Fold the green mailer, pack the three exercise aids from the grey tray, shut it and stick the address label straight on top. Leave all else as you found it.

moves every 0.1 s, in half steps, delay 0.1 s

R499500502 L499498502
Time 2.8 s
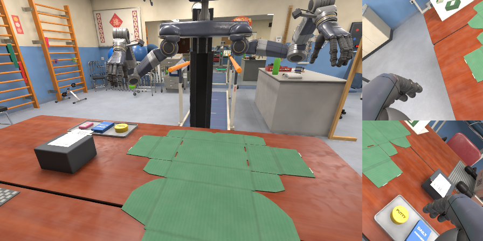C522 R434531460500600500499500400096t515488623i521606624m504606625r487607622l472604602e423536538 L635510422500600500500500600096t515512623i521394624m504394625r487393622l472396602e661503507

B504502498
B513506492
B525512484
R504500495 B536517478
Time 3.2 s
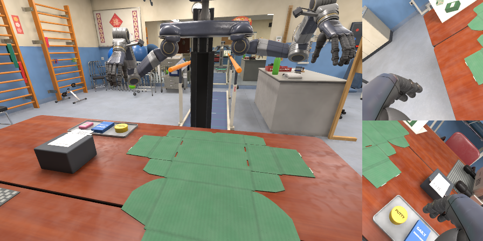C522 R434531459500600500498500400096t515488623i521606624m504606625r487607622l472604602e424536537 L634509417500600500502500600096t515512623i521394624m504394625r487393622l472396602e662502503

B545521473
B551524469
B554525466
B554525466
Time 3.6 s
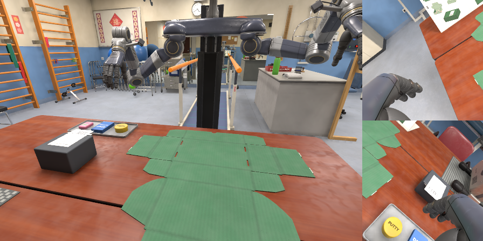C522 R436531446500600500489500401096t515488623i521606624m504606625r487607622l472604602e432536527 L632510387500600500511500599096t515512623i521394624m504394625r487393622l472396602e666502474

B551523469
B545520473
B536517477
B525512484
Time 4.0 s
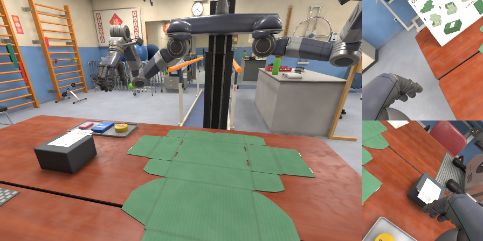C522 R436532434500600500480500402096t515488623i521606624m504606625r487607622l472604602e440536514 L625511357500600501520499598096t515512623i521394624m504394625r487393622l472396602e667502439

B513506492
hold
hold
L499498504
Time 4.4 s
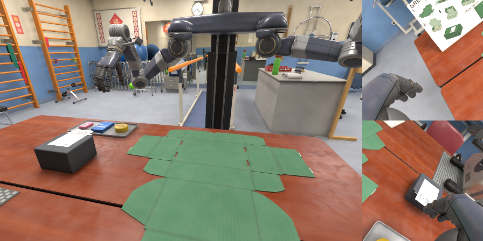C522 R435531432500600500478500403096t515488623i521606624m504606625r487607622l472604602e442536510 L623510351500600500522500597096t515512623i521394624m504394625r487393622l472396602e667502428

hold
hold
hold
hold
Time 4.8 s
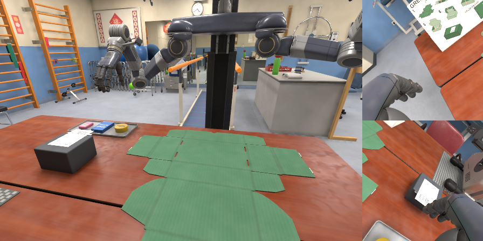C522 R435532431500600500478500403096t515488623i521606624m504606625r487607622l472604602e442536510 L623510350500600501522499597096t515512623i521394624m504394625r487393622l472396602e667503428

hold
R499496502 L501494503
R500484500e499484497 L500484500e499484497
R502468501e500468500 L499468502e498468499
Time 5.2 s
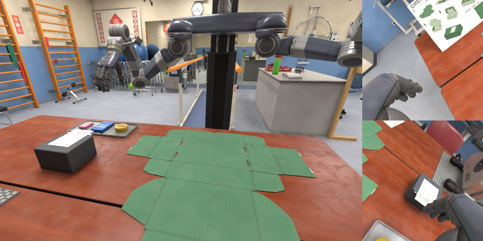C522 R435531432500600500478500403096t515488623i521606624m504606625r487607622l472604602e442536510 L623509351500600500522500598096t515512623i521394624m504394625r487393622l472396602e667502428

R501456503e498456499 L499456502e499458497
R501450504e495454496 L501450503e499454497
R499452502e495456496 L501452503e499456497
R500460500e499460497 L499460502e499462497
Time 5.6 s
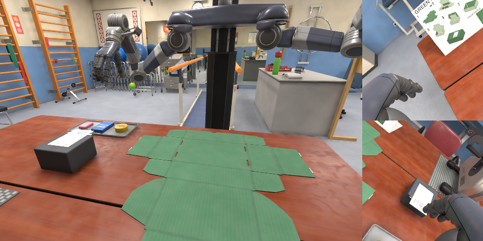C522 R435521432500600500478500403096t515488623i521606624m504606625r487607622l472604602e441527510 L623499351500600500522500597096t515512623i521394624m504394625r487393622l472396602e667494428

R500462500e501462498 L499462502e498462499
R501460503e500460500 L501458503e498460499
R501460503e500460500 L501458503e500460500
R501468503e504466501 L501468503e499466502
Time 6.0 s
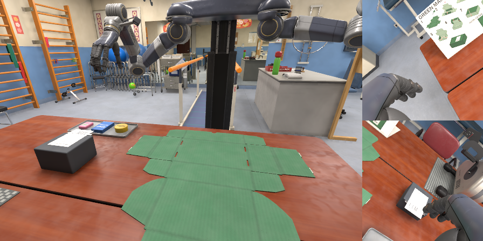C522 R435512431500600500478500403096t515488623i521606624m504606625r487607622l472604602e441518510 L623490350500600500522500597096t515512623i521394624m504394625r487393622l472396602e667485428

R499484502e508480503 L501484503e501480503
R499496502
hold
hold
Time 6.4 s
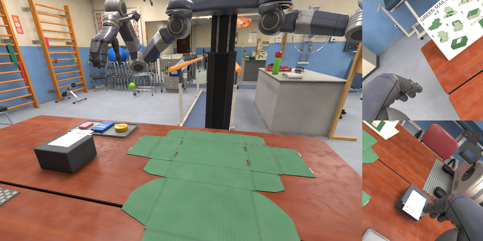C522 R435509431500600500478500403096t515488623i521606624m504606625r487607622l472604602e442513510 L623488351500600500522500597096t515512623i521394624m504394625r487393622l472396602e667480428

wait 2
L499498502m500503500
Li498500500m500520498r500513502l500503502
Li496500500m500547483r501546492l502524507
Li495500500m502554459r502560468l506556494
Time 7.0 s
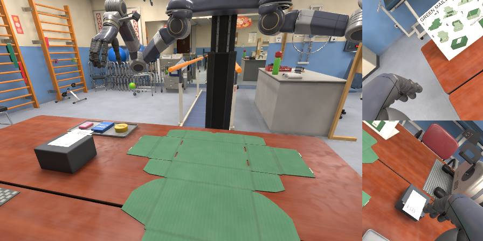C522 R435509431500600500478500403096t515488623i521606624m504606625r487607622l472604602e442513510 L623488350500600500522500597096t515512623i521394624m504401625r487397622l472396603e667480428

Lm503537455r502547450l507559464
Li498500500m502513470r502518457l504535454
Lr501503478l501506469
Lm500500496l500499487
